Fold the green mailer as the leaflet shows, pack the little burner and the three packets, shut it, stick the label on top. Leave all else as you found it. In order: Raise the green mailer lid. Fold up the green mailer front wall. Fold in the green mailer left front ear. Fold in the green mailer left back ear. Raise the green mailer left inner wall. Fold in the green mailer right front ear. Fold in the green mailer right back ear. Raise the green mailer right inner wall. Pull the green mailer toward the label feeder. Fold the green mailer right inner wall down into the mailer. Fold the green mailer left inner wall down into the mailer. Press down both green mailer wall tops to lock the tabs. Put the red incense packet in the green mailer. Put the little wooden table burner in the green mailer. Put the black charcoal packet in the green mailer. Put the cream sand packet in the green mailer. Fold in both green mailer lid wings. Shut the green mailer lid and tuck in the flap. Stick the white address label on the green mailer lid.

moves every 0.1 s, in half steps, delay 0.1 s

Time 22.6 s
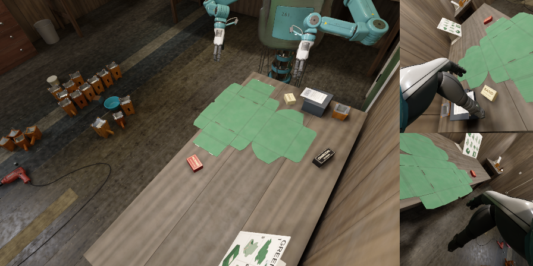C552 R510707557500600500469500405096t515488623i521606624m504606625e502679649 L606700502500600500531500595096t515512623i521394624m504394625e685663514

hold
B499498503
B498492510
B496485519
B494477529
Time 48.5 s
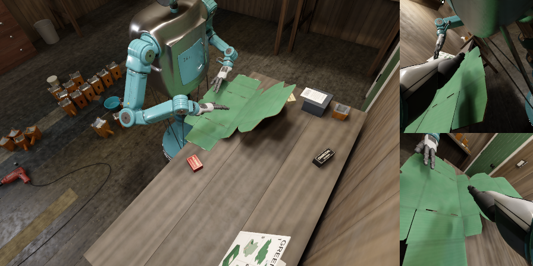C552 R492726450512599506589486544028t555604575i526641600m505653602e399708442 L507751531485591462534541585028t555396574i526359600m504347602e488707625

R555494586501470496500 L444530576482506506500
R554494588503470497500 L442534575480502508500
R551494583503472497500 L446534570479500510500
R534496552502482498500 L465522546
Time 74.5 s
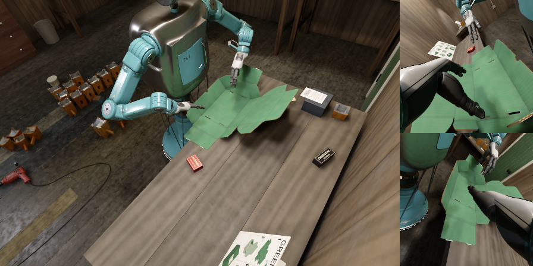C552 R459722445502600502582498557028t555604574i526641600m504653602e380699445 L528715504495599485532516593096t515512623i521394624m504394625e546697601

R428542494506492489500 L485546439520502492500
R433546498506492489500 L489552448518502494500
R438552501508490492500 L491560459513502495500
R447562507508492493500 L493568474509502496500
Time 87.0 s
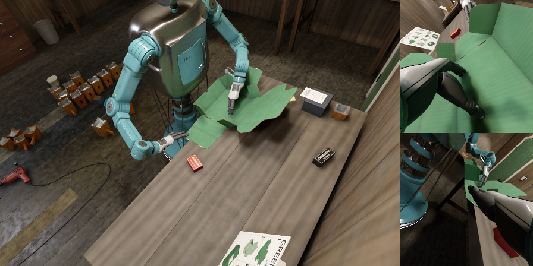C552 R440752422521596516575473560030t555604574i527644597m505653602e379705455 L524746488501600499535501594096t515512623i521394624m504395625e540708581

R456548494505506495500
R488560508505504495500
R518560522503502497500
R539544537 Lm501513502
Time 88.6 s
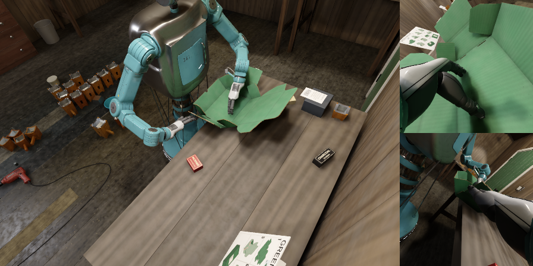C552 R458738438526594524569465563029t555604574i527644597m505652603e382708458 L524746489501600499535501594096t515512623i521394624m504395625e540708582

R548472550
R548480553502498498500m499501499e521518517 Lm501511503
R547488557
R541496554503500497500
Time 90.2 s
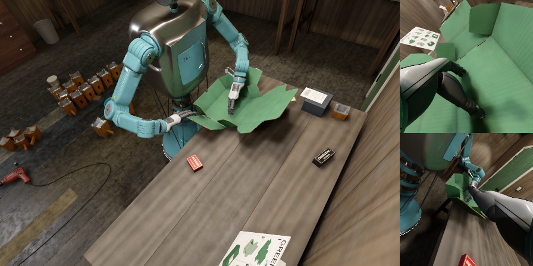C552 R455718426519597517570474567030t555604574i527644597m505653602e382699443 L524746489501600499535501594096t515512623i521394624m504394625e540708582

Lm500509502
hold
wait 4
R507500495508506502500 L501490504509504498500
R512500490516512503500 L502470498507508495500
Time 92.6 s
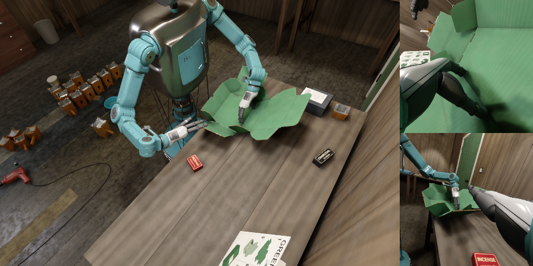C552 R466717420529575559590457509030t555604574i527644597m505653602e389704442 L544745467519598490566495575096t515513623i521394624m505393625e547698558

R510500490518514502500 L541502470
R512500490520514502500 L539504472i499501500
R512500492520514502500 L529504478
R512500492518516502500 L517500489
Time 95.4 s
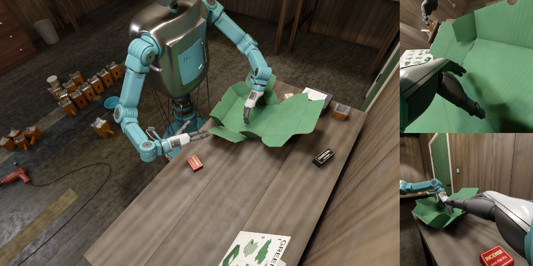C552 R471716417542557571590462478068t566537617i522616619m504623622e391706445 L548741464519598490566495575096t515513623i521394624m504393625e548695556

Rt465466501m500488503
Rt488485497m500494501
Rt492494498i500499501
Rt494498499
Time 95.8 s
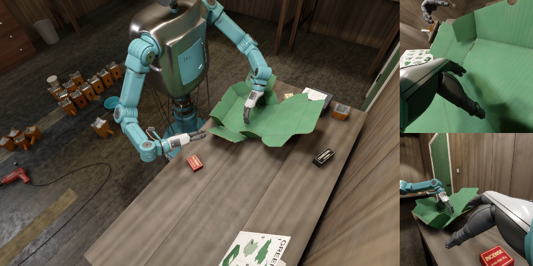C552 R471716417542557571590462478096t520488623i521607624m504607626e391706445 L548741464519598490566495575096t515513623i521394624m504393625e548695556

hold
hold
hold
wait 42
Re493494496
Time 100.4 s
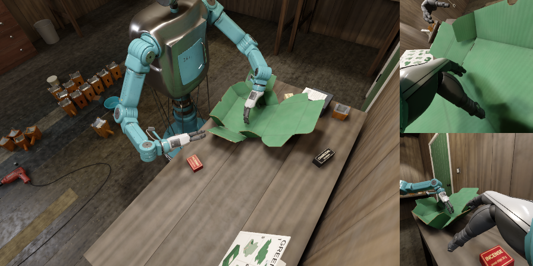C552 R471716417542557571590462478096t516488623i521606624m504607626e391706445 L548741464519598490566495575096t515513623i521394624m504393625e548695556

Re478480487
Re467466481
Re466460476
Re474466480
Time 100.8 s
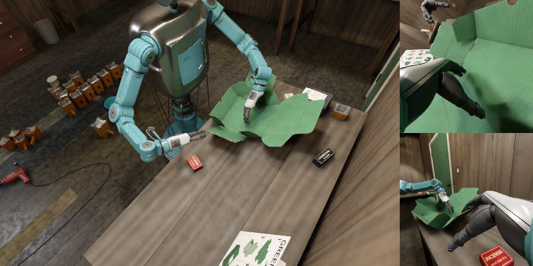C552 R471716417541557571590462478096t516488623i521606624m504607626e385700441 L548741464519598490566495575096t515513623i521394624m504393625e548695556

hold
hold
hold
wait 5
R505514495500498500500 L499494522511490505500
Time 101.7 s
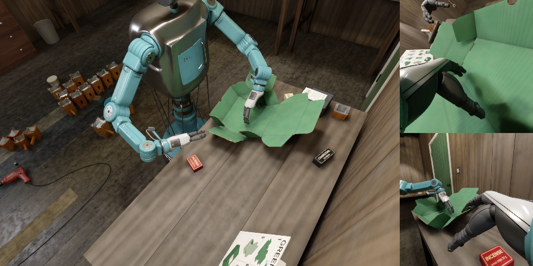C552 R471716417542557571590462478096t516488623i521606624m504607626e384698440 L548741464519598490566495575096t515513623i521394624m504393625e548695556

R510528492500494500500i500499500 L498486545521482507500
R512534490500492500500 L499482553523478507500
R512534492500492500500m500499500 L499484553525478509500
R511536494500494500500 L499486553525478509500
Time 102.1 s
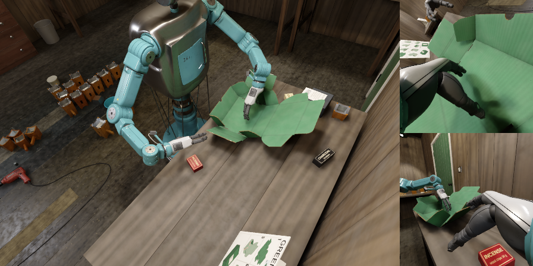C552 R473722415539557573591462482096t516488623i521605624m504607626e390700437 L548738474515599505556487582096t515513623i521394624m504393625e551694560

R513536497500494500500 L501486553525478508500
R514534503 L505490552523478505500
R513534507500498500500 L511496552522476501500
R512532513 L516502551523476497500
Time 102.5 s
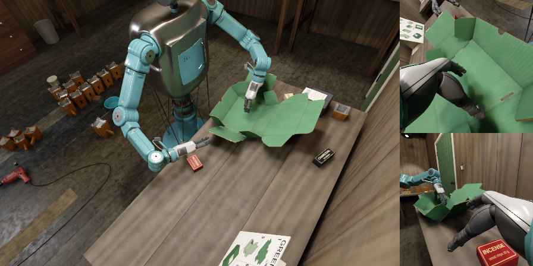C552 R476729415536557574591462485096t516488623i521605624m504606626e395703437 L548735486508597524543475587096t515513623i521394624m504393625e553693565

R511528517 L512508548522476495500
R509524514 L486518536516482493500
R508520512 L458526522509490496500
R505514507 L460528504
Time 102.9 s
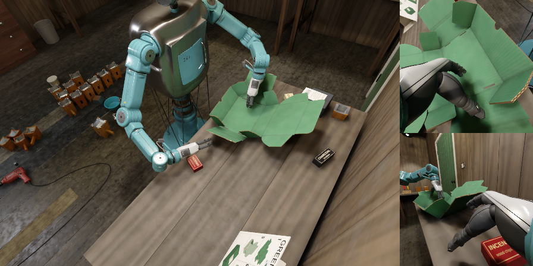C552 R478735418536556574591462485096t516488623i521605624m504606626e397705439 L547738495506592538528462588096t515513623i521394624m504393625e553694568

R505506507 L477526491
R510488519498500498500e487500505 L490518490t501498501
R519470533499504494500e476502515 Lt503496502
R522462540503510495500 Lt505494503m501493501
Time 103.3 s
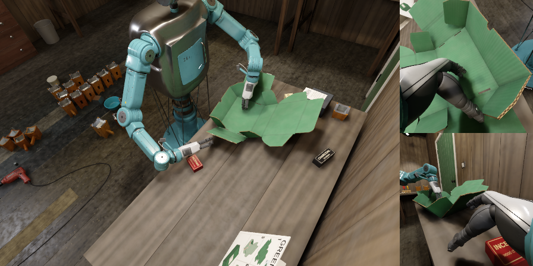C552 R479735421536557574591461485096t516488623i521605624m504606626e396705440 L543741494507592538527462588096t512517621i521394624m503400625e551696567

R521464544505514495500 L497512503t506492503m501491500
R521466546507518495500 Lt507492503m501489500
R523468546507520495500 Lt507491504m501488500
R524472548507520495500 Lt508490504m501487499
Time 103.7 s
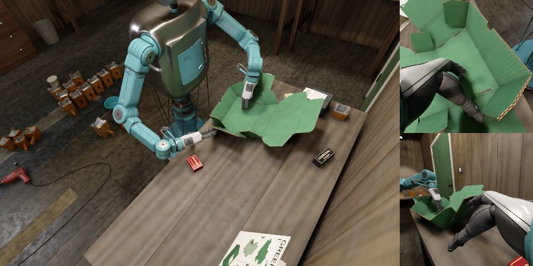C552 R485726431547553571587459473096t516488623i521605624m504606626e388707449 L543741494507593537527462589096t512516621i521394624m504400625e551696567

R526480551507518495500 Lt508490504m501486499
R528484551507518495500 Lt509490503m501485498
R528488551507520495500 Lt509490504m501484498
R518500547505522495500 Lt510490503m501483497
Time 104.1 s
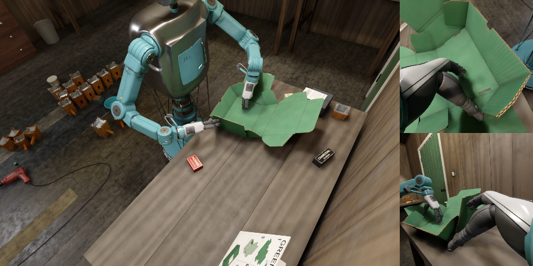C552 R490722440557548567582458461096t516488623i521605624m504606626e385709457 L543740494507592537527462588096t512514622i521394624m504399626e551696567

R507512543502522492500i501500500 Lm501483497
R504520540502524492500 Lt510490503m500482497
R504522538502526492500
R509524533498526491500i500498500 Lt510491503m500481496
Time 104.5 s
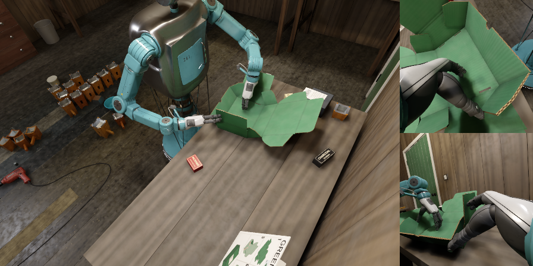C552 R493724451571543555570455445096t516488623i521606624m504606626e382712477 L543740494507592537527462588096t514513623i521394624m505397626e551696567

R515528526493524492500t500501500i500495501 Lm499481496
R521528515492524492500i500494502e526510567 Lt510491503m499480496
R528522504492522492500t500502501i500490503m500498500e525508542 Lm499480496
R532506493498514498500i500490503e509506488
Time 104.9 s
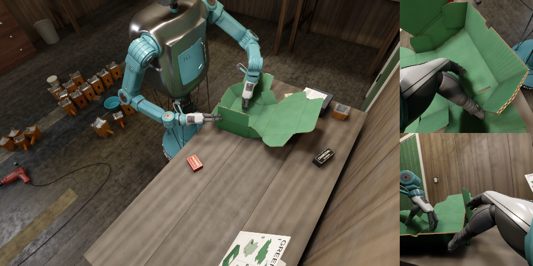C552 R496729455583540539555448435096t516488623i521602625m504606626e387714492 L543740494507593537528462588096t515512623i521394624m505394626e551696567

R534492483507506506500t500502501i500496502 Lm499483495
R533484479i500503500m500498500
R533480481t500501500 Lm499487496
R532478486491498496500t500505502i500501500m500499500 Lm500491498
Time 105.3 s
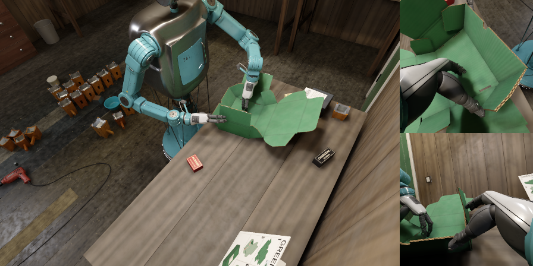C552 R503728451584541536553450431096t515489623i521599626m504603626e386715479 L543740494507593536528464589096t517509624i521394624m503386623e551696568

R528478494480496489500t501510503i500497501m500499500 Lt507496501m501495499
R522484503475488492500t502512503i500495501m500498500 Lt506498500m502499501
R518488512474478498500t503510503 Lt505500500m502503502
R517492516476474509500t503506502m500499500 Lt503502499m502506503
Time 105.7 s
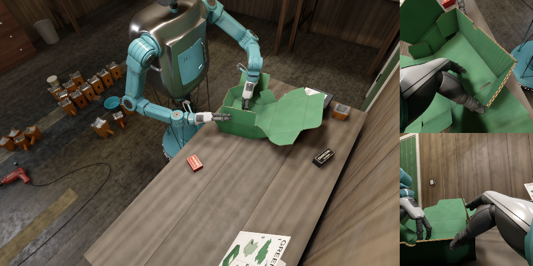C552 R508724450584541534554441440094t512491624i520598627m504602626e391717479 L543740493507594535527465590096t519506625i521394624m502381621e551696568

R521496517482474518500i501499500 Lt502503500m503508504
R521498517486476526500i501499500 Lt502504499m503509504
R521502515487480530500t502506502e516482419 Lt501503499m503509503
R522504513486486534500m500499500 Lt500503499m503508503
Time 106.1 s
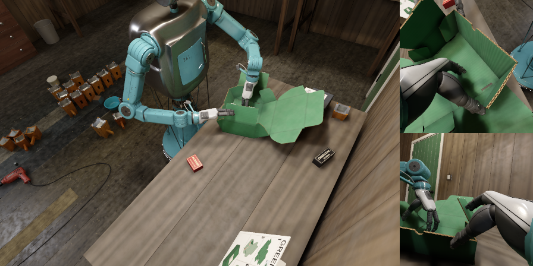C552 R511724454572556542570440460090t513494625i520596627m504601626e391714460 L543740493506594534527465590096t519509624i521394624m503387624e551696568

R520506511488490534500t502507502i500498500 Lt499502499m502506502
R514506503493496523500t502507501i500497500m500498500 Lm502504502
Rt502508501i500496500 Lt499501500
Rt501507501i500497500
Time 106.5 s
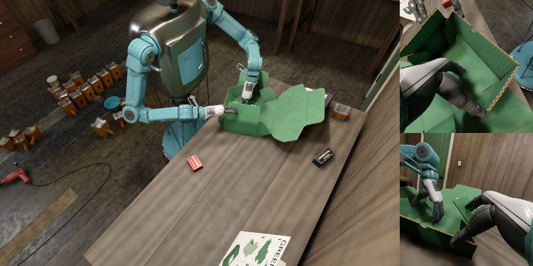C552 R514725456555572541583453470087t514495625i521595626m504600625e398715455 L543741493506593535527465590096t518512623i521394624m504394625e551696568

R502504500t501505501i500499500 Lt499500500
R502504500502500502500t501501500i499500500m500501500 Lt499499500
Rt501500500i499501500
Rt501499500m500502500 Lt499500500
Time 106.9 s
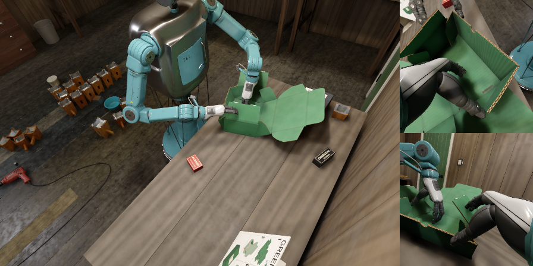C552 R514725456555572542583454470086t514497625i521596626m504600626e398715455 L543741493506593535527465590096t516512623i521394624m504394625e551696568

Rm500501500
Rt501499500 Lm502501501
hold
hold
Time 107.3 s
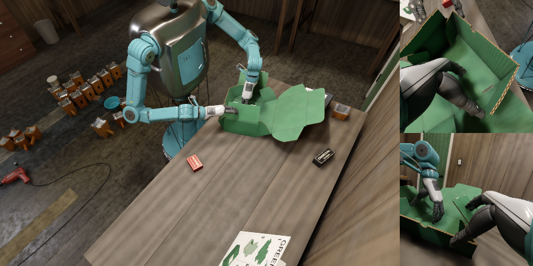C552 R514725456555572542583454470088t515495625i521597626m504601626e398715455 L543741493506593535527465590096t515513623i521394624m504394625e551696568

Ri500500499
Lm501500501
hold
hold
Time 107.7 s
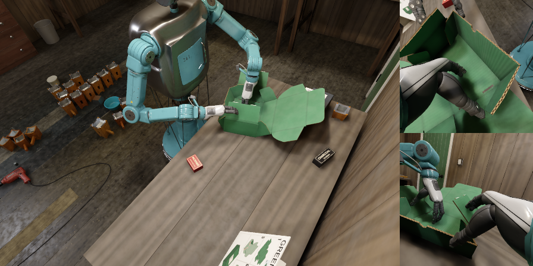C552 R513725456555572542584454470090t515495625i521598625m504601626e398715455 L543741493506593535527464590096t515513623i521394624m504394625e551696568

Rt500500499i500500501
hold
hold
hold
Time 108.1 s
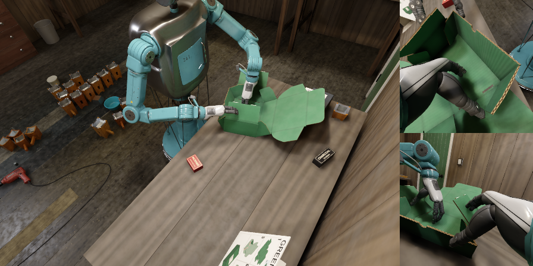C552 R513725456555573542584454470090t515494624i521598625m504601626e398715455 L543741493506593535527464590096t515513623i521394624m504394625e551696568

Lm502499501
Rt500500501
hold
hold
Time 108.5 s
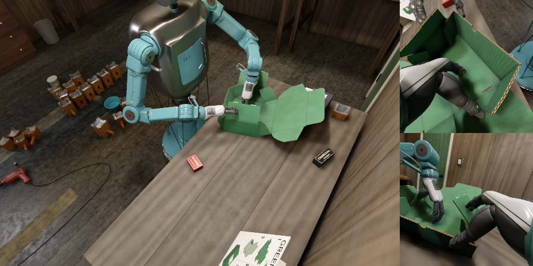C552 R513725456555572542584454470091t515493624i521598626m504601626e398715455 L543740493506593535527464590096t515513623i521394624m504394625e551696568

hold
Rt500502500i500499500
Rt500504501i500498500m500499500
Lm501499501
hold
Rt500502500 Lm501498501
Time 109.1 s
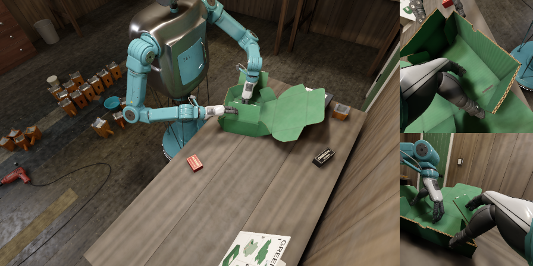C552 R513725456555573542584454470091t515493625i521598625m504600626e398715455 L543740493506593535527464590096t515513623i521394624m504394625e551696568

Rm500501500
Ri500499500
Rt500501500
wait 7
Lm502498500
hold
hold
hold
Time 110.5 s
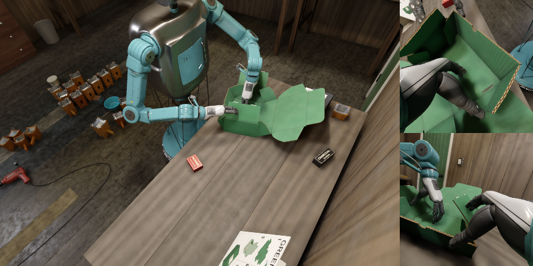C552 R513725456555573542584454470091t515493624i521598625m504601626e398715455 L543740493506593535527464590096t515513623i521394624m504393625e551696568

Lm501498501
hold
hold
hold
hold
hold
hold
hold
Lm501497501
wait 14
Lm502497500
hold
hold
hold
hold
hold
hold
hold
hold
hold
hold
hold
Lm501497501
hold
hold
hold
hold
hold
hold
R490508488510500490500
R479516475521504480500t500500501i500500501e460478485
R471524465526508477500t500498500i500503501m500502500e465490511 Lm501497500
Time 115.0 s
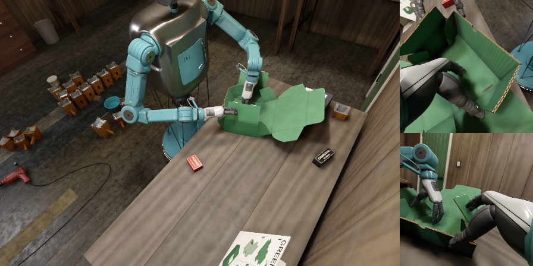C552 R511726454560565546580450466092t515494624i521600625m504601626e394712454 L543740493506593535527465590096t515513623i521394624m504394625e551696568

R471524465527508477500m500501500e487512550
R473522465527508477500t500496499i500503500m500504500e505526569
R472516467527504479500i500502499e514524558
R472498471522492493500e502502500
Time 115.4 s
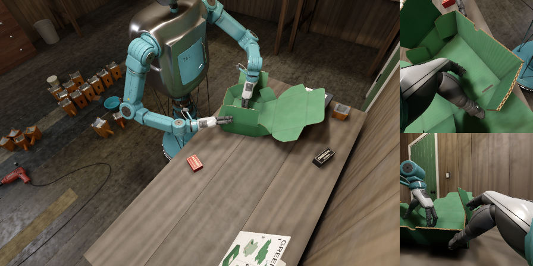C552 R506730447571547553570447453096t515491624i521605625m504604626e392715462 L543740494506593535527464590096t515513623i521394624m504393625e551696568

R477480474517480506500e492478443
R487472466510470512500i500503499e501468412
R497470458503466513500i500505499 L501512506
R503474449499466512500i500504499 L507490506508494500500
